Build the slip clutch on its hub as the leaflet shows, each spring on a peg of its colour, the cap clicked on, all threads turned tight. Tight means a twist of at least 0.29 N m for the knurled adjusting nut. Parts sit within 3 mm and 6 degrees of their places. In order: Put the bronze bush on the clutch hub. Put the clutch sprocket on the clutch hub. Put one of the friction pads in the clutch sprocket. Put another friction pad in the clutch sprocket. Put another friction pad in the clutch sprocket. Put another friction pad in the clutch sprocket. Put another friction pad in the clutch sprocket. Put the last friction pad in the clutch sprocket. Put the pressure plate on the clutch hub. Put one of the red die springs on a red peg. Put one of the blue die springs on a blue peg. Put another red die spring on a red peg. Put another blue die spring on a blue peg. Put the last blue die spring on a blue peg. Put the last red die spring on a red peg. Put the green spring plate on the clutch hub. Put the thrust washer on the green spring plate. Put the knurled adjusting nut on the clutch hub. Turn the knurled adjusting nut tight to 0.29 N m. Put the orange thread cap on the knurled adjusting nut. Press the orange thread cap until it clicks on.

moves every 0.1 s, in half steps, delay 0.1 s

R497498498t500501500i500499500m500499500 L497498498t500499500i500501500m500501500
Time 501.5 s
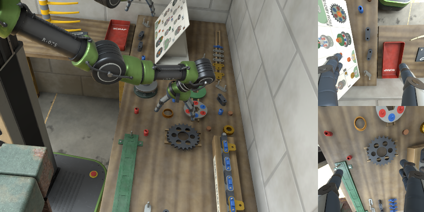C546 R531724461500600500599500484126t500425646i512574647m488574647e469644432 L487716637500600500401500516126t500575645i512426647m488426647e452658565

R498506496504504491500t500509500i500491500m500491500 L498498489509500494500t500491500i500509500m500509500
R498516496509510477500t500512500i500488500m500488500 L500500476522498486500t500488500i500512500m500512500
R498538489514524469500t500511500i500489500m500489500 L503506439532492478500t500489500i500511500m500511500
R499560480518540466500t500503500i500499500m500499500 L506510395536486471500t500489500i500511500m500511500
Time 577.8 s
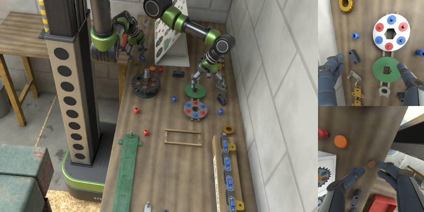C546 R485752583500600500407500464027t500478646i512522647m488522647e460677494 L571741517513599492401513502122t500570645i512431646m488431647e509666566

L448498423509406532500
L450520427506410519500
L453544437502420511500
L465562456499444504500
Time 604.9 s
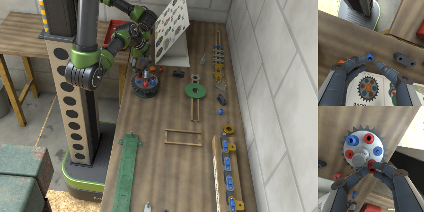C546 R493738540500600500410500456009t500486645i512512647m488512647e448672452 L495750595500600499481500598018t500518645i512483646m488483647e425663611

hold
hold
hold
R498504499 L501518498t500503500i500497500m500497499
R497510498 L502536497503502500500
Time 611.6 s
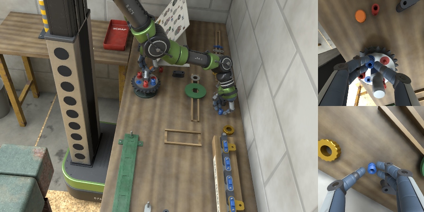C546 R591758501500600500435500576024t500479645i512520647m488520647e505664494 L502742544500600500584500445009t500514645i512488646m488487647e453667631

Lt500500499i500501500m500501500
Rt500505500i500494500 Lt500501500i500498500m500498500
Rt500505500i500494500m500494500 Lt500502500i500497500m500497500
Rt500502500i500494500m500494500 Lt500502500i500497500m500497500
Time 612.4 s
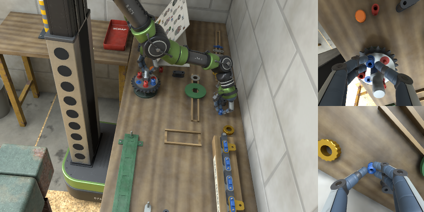C546 R591758501500600500435500576011t500485645i512512647m488513647e505664494 L502742544500600500584500445017t500518645i512484647m488483647e453667631

Rt500508497m500494498
R496486499 L497488500t500501500
R493462500 L500466503501498498500
R471442506500496500500 L513456522501486498500
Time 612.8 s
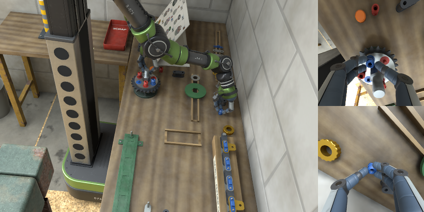C546 R591758501500600500435500576009t500486645i512512647m488513646e503665493 L502741544500600500584500446018t500518645i512483647m488483647e453666631

R434432518500490500500 L535466557500466500500
R394434528500484500500 L557490588500444500500
R367440537500480500500 L572512610500432500500
R354446540500478500500 L573534615501428498500
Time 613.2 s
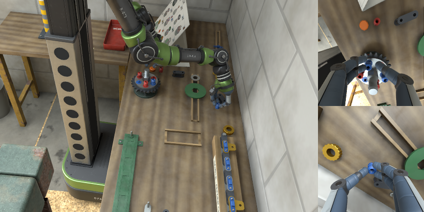C546 R581747504500600500431501572009t500486645i512512647m488513646e485673490 L508736553500600499593500463019t500519645i512483647m488483647e441664629

R349450541500476500500 L570550610501432498500
R349452541502476501500 L556562585501446498500
R349454541502476501500 L537564553
R350454542502476501500 L518554526
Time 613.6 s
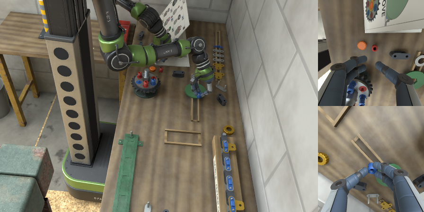C546 R557739511501600500422501562009t500486645i512512647m488513646e463677483 L518744570500600499600500498019t500519645i512483647m488483647e431666615

R349454541500476503500 L506534509
R347454543500476503500 L500516503501498498500
R347454543500476503500
R347454543502476501500
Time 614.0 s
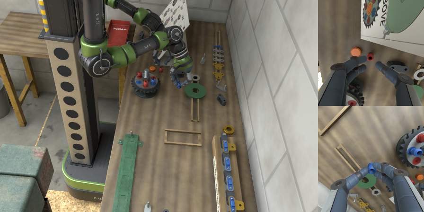C546 R533732518501600500414501552009t500486645i512512647m488513646e448677472 L520750572500600500600500501019t500519645i512483647m488483647e432666613

R349454541502476501500
R350460542502476501500
R350470542500476503500
R367502537500478503500
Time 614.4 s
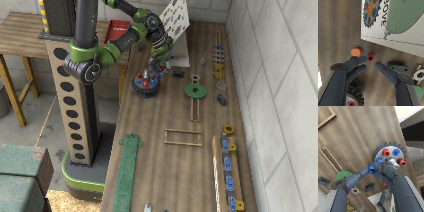C546 R509725525501600500408501540009t500486645i512512647m488513646e445674458 L520750572500600500600500501019t500519645i512483647m488483647e432666613

R400546527500484503500
R437576517
R468584509
R488566503500498500500
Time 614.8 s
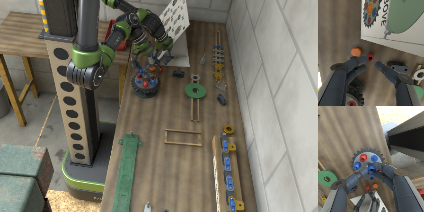C546 R493731529500600500405500532009t500486645i512512647m488513646e449673453 L520750572500600500600500501019t500519645i512483647m488483647e432666613

R496538502
hold
hold
hold
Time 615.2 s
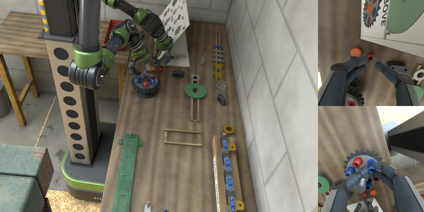C546 R492738530501600500405501531009t500486645i512512647m488513646e450673453 L520750572500600500600500501019t500519645i512483647m488483647e432666613

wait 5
R501506498 L500518500t500503500i500497500m500497500
R501512498 L502534501
R501520498 L502548501
R500522500 L500546500
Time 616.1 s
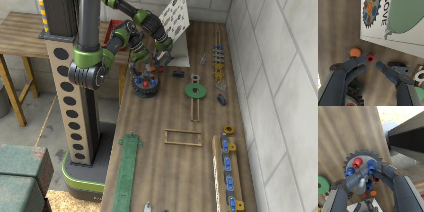C546 R492739529500600500405500531009t500486645i512512647m488513646e450673453 L520753572500600500600500501023t500521645i512481647m488481647e433667612

R498518499 L500532500
L500518500
hold
hold
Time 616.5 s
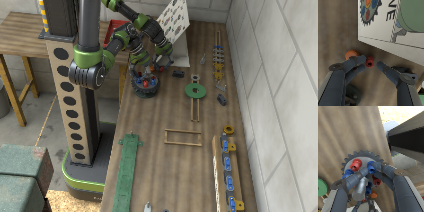C546 R492741529500600500405500531009t500486645i512512647m488513646e450673453 L520758572500600500600500501024t500521645i512480647m488480647e434668611

hold
Rt500505499i500494498m500495499 Lt500497500i500504500m500505500
Rt500502499i500498499m500498499 Lt500496500i500505500m500506500
Rt500499500i500501500m500501500 Lt500496500i500505500m500506500
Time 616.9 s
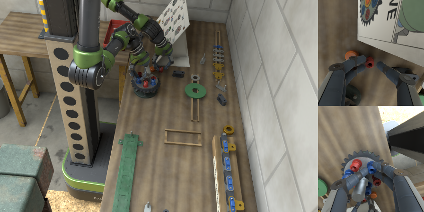C546 R492741529501600500405500531010t500486645i512512647m488513647e450673453 L520758572500600500600500501021t500520645i512482647m488482647e434668611

Rt500498500i500502500m500502500 Lt500496500i500505500m500506499
R500500500t500498500i500503500m500503500 Lt500496500i500505500m500506499
Lt500496500i500505500m500506500
Lt500501500i500505500m500500499
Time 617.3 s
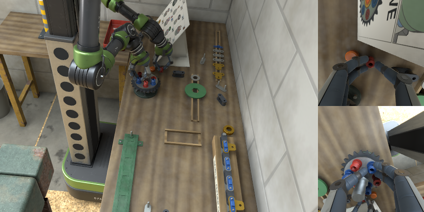C546 R492742529501600500405500531014t500483645i512515647m488515647e450673453 L520758572500600500600500501012t500516645i512487647m488488647e434668611

Ri500502500m500501500 Lt500498499i500501499m500502499
Rm500501500 Lt500494498i500503498m500504498
Rt500499500 Lt500492497
R500496500 Lt500494498i500504499
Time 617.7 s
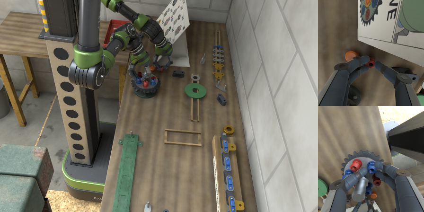C546 R492742529501600500405500531016t500483645i512517647m488517647e450673453 L520758572500600500600500501010t500516645i512488646m488488646e434668611

R500474500 Lm500505498
R500446500 Li500504498
R503408500500502500500
R507384500500510500500
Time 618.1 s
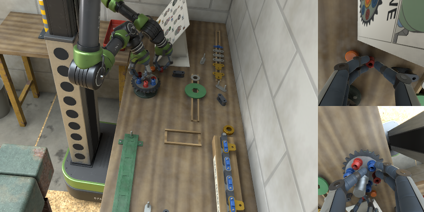C546 R492737529501600500405500531018t500482645i512517647m488517647e449673453 L520758572500600500600500501010t500515645i512488646m488488646e434668611

R526392502500536500500
R548420503503564500500
R562464504511584496500
R568496503521594488500
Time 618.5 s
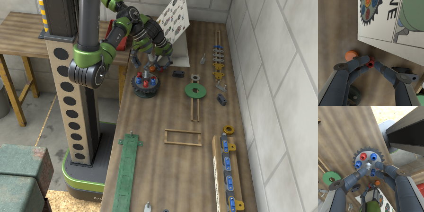C546 R497721530501600501414500551018t500482645i512517647m488517647e449675460 L520758572500600500600500501010t500515645i512488646m488488646e434668611

R568518503530594483500
R567526501536594479500
R567528501539592482500
R567528501539594485500 L498498499
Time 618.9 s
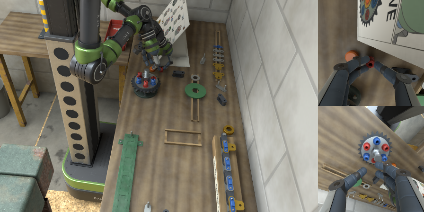C546 R508723531513598515451494587018t500482645i512517647m488517647e448676464 L520758572500600500600500501010t500515645i512488646m488488646e434668611

R569528502540594490500
R570528503539594495500
R572528504540594500500
R572528504540594503500
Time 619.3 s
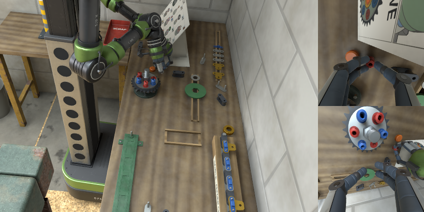C546 R520728531529592525500474597018t500482645i512517647m488517647e449676470 L520758572500600500600500501010t500515645i512488646m488488646e434668611

R575528504540592510500
R575530504539592515500
R575528504537592518500
R576528505535592524500 L498496499
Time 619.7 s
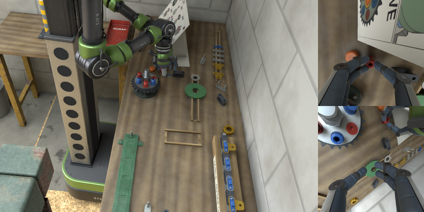C546 R532732532538588527548456576018t500482645i512517647m488517647e454677477 L520758572500600500600500501010t500515645i512488646m488488646e434668611

R576528505531592528500 L498474496500502500500
R576528505527592533500 L495446486500508500500
R575526507521592538500 L487422455500528500500
R574524505514592541500 L474408418502550501500
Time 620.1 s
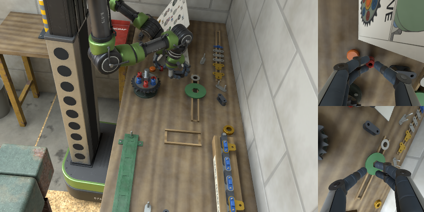C546 R543737533538589524581456539018t500482645i512517647m488517647e462677483 L520755572500600500600500500010t500515645i512488646m488488646e433667612

R572524507508590546500 L463406387502570501500
R571526506501588548500 L458408370502580501500t500494498m500506498
R566538505495582549500 L455420363499584502500t500493498i500505499m500507498
R559550505489574547500 L457438367499582502500t500492497i500506498m500507497
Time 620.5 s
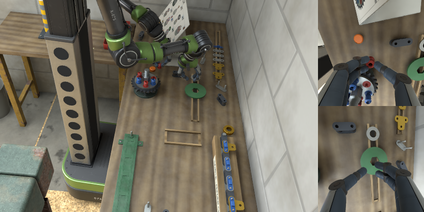C546 R557742534522597512597480484018t500482645i512517647m488517647e486673492 L515739554500600501593500463009t500515645i512488646m488488646e443667623

R539556502487550540500 L466480402499560502500
R519552502487528530500 L479518442499536502500t500493497
R503536500491510518500 L488530476
hold
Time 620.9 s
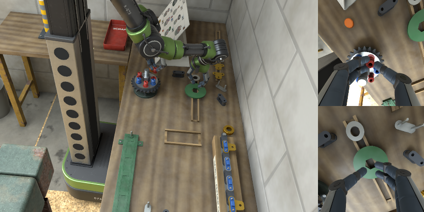C546 R563751535501600501591499458018t500482645i512517647m488517647e503664498 L510736539500600501577501436009t500514645i512488646m488489646e450670622

L495508496
hold
hold
hold
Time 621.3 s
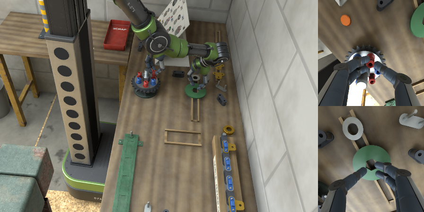C546 R563752535499600500591501458018t500482645i512517647m488517647e505663499 L510738539500600500576500435009t500514645i512488646m488489646e450670622

hold
hold
hold
hold
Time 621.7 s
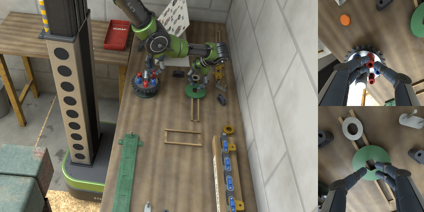C546 R563752535499600500591501458018t500482645i512517647m488517647e505663499 L510738539500600500576500435009t500514645i512488646m488489646e450670622

hold
Rt500495501i500505500m500505500 L497504500
Rt500487501i500513500m500513500 L497510500498500499500
Rt500480500i500520500m500520500 L497518500
Rt500475500i500525500m500525500 L497522500
Rt500473500i500527500m500527500 L497518500
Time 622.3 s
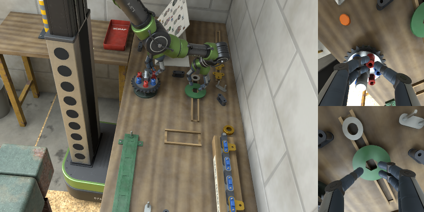C546 R563752535499600500591501458048t500467646i512531647m488532647e505663499 L510740539500600500576500435009t500514645i512488646m488489646e450670622

Rt500473500i500528500m500528500
Rt500478499i500523499m500522499
Rm500514499
hold
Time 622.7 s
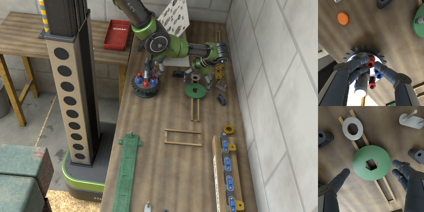C546 R563752535499600500591501458110t500436646i512563647m488563647e505663499 L510741539500600499576500435009t500514645i512488646m488489646e450670622

R498502499
R498516499
R498532499500498497500
R497542498
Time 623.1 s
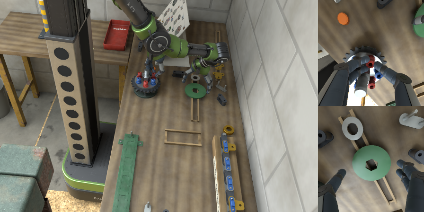C546 R563753535499600500591501458117t500432645i512566647m488566647e505663499 L510741539500600499576500435009t500514645i512488646m488489646e450670622

R497544498
R498530499
hold
R498504499
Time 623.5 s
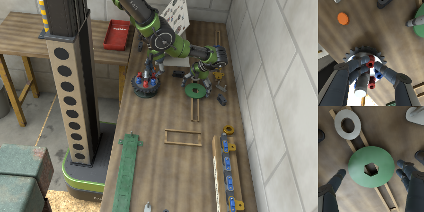C546 R563760535500600500591500459117t500432645i512567647m488566647e510660501 L510741539500600499576500435009t500514645i512488646m488489646e450670622

hold
hold
Rt500505500i500496500m500496500 Lt500495498i500505498m500505498
Rt500512500i500488500m500488500 Lt500498499i500502499m500502499
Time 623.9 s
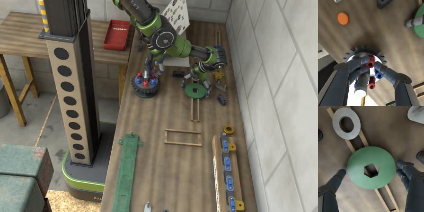C546 R563761535500600500591499459117t500433645i512566647m488566647e510660501 L510741539500600499576500435009t500515645i512488646m488489646e450670622

Rt500508502i500495501m500495501 Lt500501500i500499500m500499500
Rt500502500i500498500m500499500 Lt500502500i500498500m500498500
Rt500509501i500494501m500493501 Lt500502500i500497500m500498500
Rt500522500i500483501m500483501 Lm500498500
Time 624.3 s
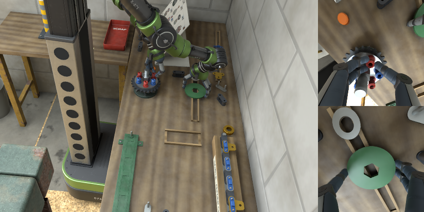C546 R563761535500600500591499459104t500439646i512560647m488561647e510660501 L510741539500600499576500435013t500517645i512487646m488487646e450670622

Rt500533499i500475501m500474501
Rt500531499i500475501m500474501 Li500498500m500498500
Rt500531498i500473500m500473500 L498496499i500498500m500498500
L498480499m500498500
R498496499t500530499 L502462504501496498500
